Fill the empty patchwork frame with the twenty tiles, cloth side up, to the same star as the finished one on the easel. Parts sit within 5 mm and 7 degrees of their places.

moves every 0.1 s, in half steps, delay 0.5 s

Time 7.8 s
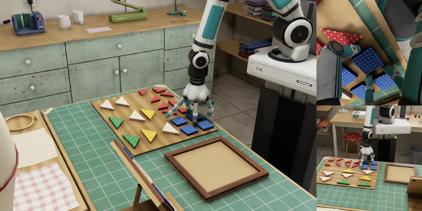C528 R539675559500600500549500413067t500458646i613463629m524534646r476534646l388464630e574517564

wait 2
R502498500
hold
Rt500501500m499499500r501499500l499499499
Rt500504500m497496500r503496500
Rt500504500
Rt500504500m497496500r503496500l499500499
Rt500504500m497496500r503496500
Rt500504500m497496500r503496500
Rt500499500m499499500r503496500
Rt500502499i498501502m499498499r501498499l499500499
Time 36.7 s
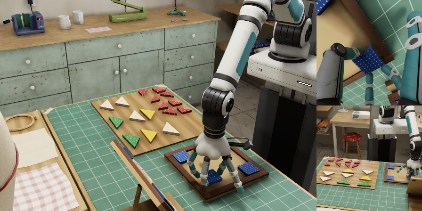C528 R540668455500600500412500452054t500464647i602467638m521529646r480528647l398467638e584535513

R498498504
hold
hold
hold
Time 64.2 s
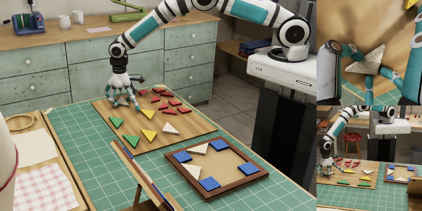C528 R460678592500600500409500457047t500469632i612463630m519525632r482525633l388463629e544558581

Rm497496500r503496500
Rt500503500m497496500r501498500
Rt500502499m500500499r500499499
Rt500504498i497501503m499499498r501498498l503501503
Rt500503498i494502505l505502504
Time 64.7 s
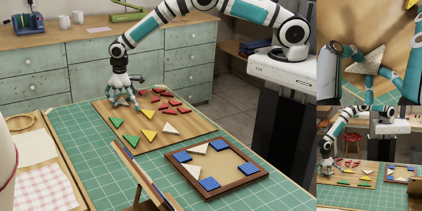C528 R460678592500600500409500457040t500472632i612463630m516522632r484522633l388463629e544558581

R502490500r502498499l506502505
R502472500t500502499i495502504l506502505
R516450486i495502504
R542432464l504501503
R570436435
R591462415500498500500
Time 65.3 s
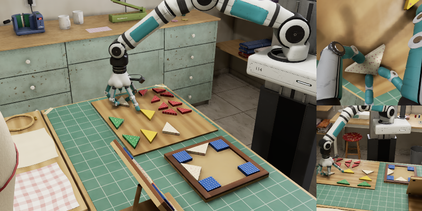C528 R460677592500600500409500457038t500473632i608465633m516521632r484522633l391465633e544558581

R601486405
R603496403i499500501l501501501
R605498403i498500501l502501501
R605498401498498498500t500503499l502501502
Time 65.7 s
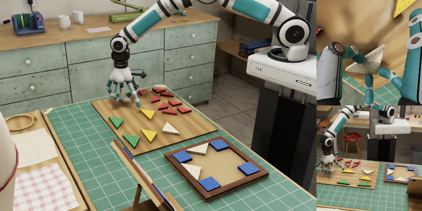C528 R465667587500600500410500457038t500473632i603467637m516521632r484522633l396466637e550543577

R605498401
R605498403500498500500i499501501l502500501
R605498403500498500500
R603498403
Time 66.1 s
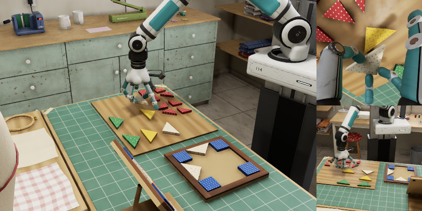C528 R486664567499600501410500457038t500473632i602467638m516521632r484522633l398467638e561529567

R603498403498498498500
R603498403
R603498403498498498500
R603498403
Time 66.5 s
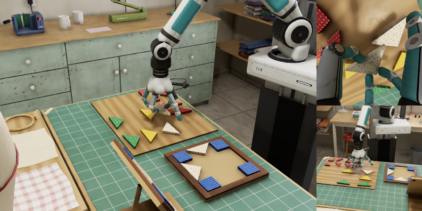C528 R505664548499600501410500456037t500473633i600467639m516522632r484522633l399467639e569522560

R603498403498496500500
R603500403
R597506405
R591518413500498498500
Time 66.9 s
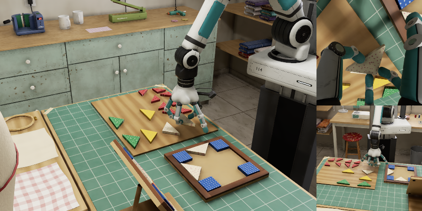C528 R530664524499600500411500455037t500473633i600468640m516522632r484522633l401467639e582515547

R571526431
R546528456m498499499r503498498
R522522478
hold
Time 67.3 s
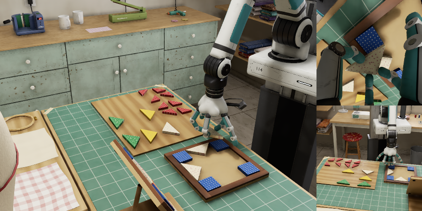C528 R553664504499600500412499453037t500473633i600468640m516522632r484522633l401467639e592513537

hold
hold
hold
hold
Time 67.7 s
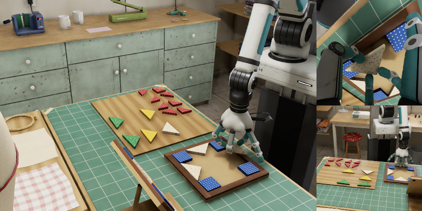C528 R566669491499600501412500452038t500473633i600468640m516522632r484522633l401467639e595517528

hold
R496500504
hold
hold
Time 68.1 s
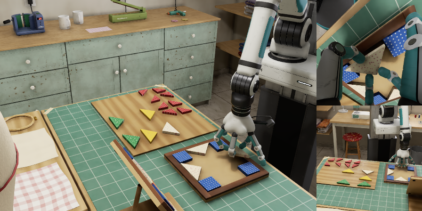C528 R566670490500600500412500452038t500473633i600468640m516522632r484522633l401467639e595517528

hold
R502508502m498500500
R502518504t500502499i501499499r502499499l498500499
R500520504t500501499i503499498l497499498
R500514502i504499497r501499499l496499497
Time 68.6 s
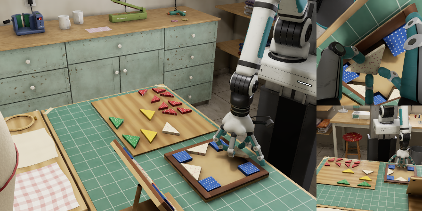C528 R566670490500600500412500452038t500473633i600468640m516522632r484522633l401467639e594517528

R500508504i504499497m499499499l496499497
R502504506i504499497l496499497
R502504506i504499497l496499498
Ri503499497m500499500l497499498
Rl498499498
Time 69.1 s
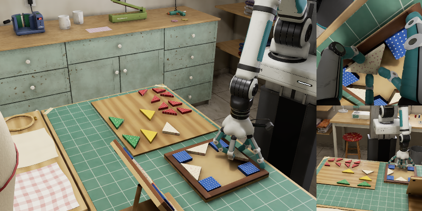C528 R566674490500600501412500452038t500473633i601467639m515523633r485522633l399467638e593520525

R500498502i502499498l498499498
hold
Rr500499500
Rl497499497
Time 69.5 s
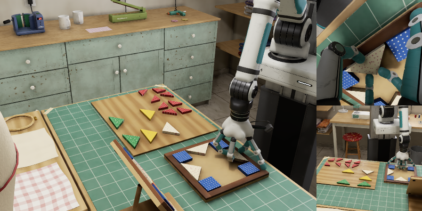C528 R566675491500600501412500452038t500473632i606466635m515523633r485522633l393465634e592520525

Rt500501500r500499500l500501500
R500496504t500499500i499500500m500501500r500501500l501500501
R500494504m501501500
R500492502t500498500r499501500
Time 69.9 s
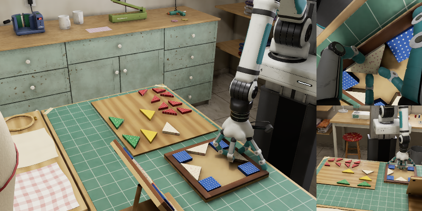C528 R566676491500600500412500452038t500473632i608465633m516522633r485522633l394465635e592520525

R500480502t500496500i503499498m503503500r497503500l496499496
R494464508i504499497l495499495
R468452528i504499497l496499496
R438448552t500499500i502499499l493498493
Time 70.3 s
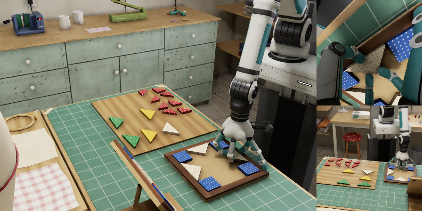C528 R566675491500600500412500452038t500473632i607465633m516523633r485522633l395466636e592520525

R413464573l494498494
R399484583i501500499
R395496587500500500500l495498495
R393500587i501500499
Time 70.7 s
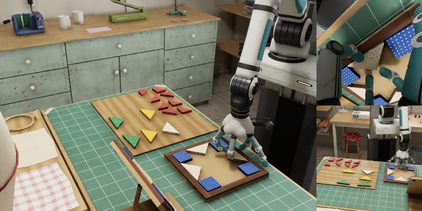C528 R565670492500600500412500452045t500469632i610464631m518525633r482525633l394466635e594516530

R393500589
R395500587
R401508583
R411518575l498500498
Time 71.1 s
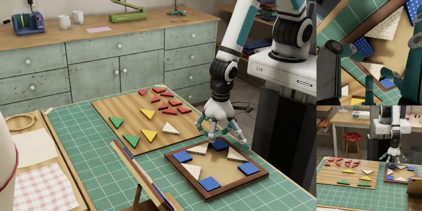C528 R546664507500600500412500452047t500469632i612464630m519526633r482525633l392465634e587514541

R434522553
R462520530
R486512514l497499497
hold
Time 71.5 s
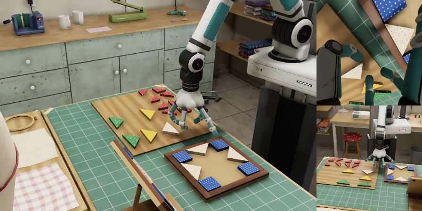C528 R523664525500600499412500452047t500469632i613463629m519526633r482525633l392465633e575519550

R502500500
hold
hold
hold
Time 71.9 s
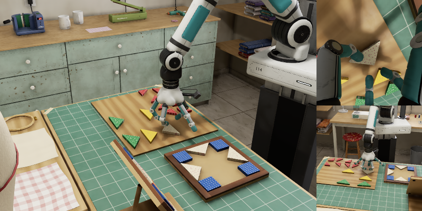C528 R511668535500600500412500452047t500469632i613463629m519526633r482525633l394466635e569523553

hold
R504498500
hold
hold
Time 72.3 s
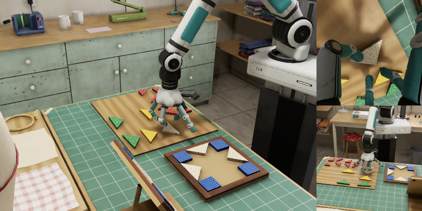C528 R511669535500600500412500452047t500469632i613463629m519526633r482525633l394466635e568524553

hold
R500516502
R500534502
R500538502
R502530500
R502518502
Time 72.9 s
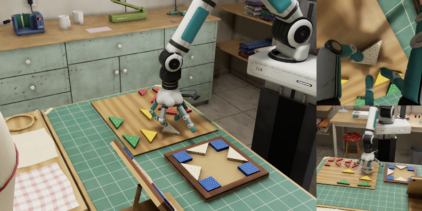C528 R511669535500600500412500452047t500469632i613463629m519526633r482525633l394466635e569523553

R502510502
hold
hold
hold
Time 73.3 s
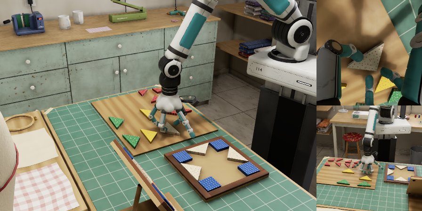C528 R511676535500600500412500452047t500469632i613463629m519526633r482525633l394466635e564528551

Rt500502500m498498500r502497500l493498494
Rt500504500m497497500r503496500
Rm497497500r503496500l494498494
Rt500502500m497495499r503495499
Rt500503500m497495499r503495499
Rt500502499m500499499r500499499
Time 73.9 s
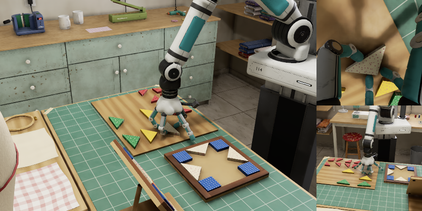C528 R511677535500600500412500452047t500469632i613463629m519526633r482525633l394466635e564529551

Rt500504498i496501503m499499498r501499498l498499498
Ri494502505l501500500
R502492500i494502505r502498499l501500501
R500476500i495501504m498498499l501500501
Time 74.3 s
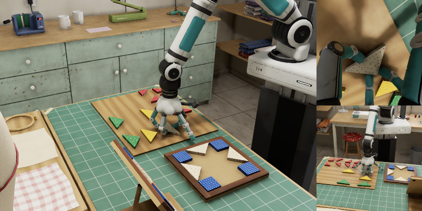C528 R511677535500600500412500452038t500472633i613463629m516522633r485521633l390465632e564529551

R508456488500504500500i495501504
R522436468500514500500i495502504l501500500
R542440442500528500500i495502504
R555460418500544500500
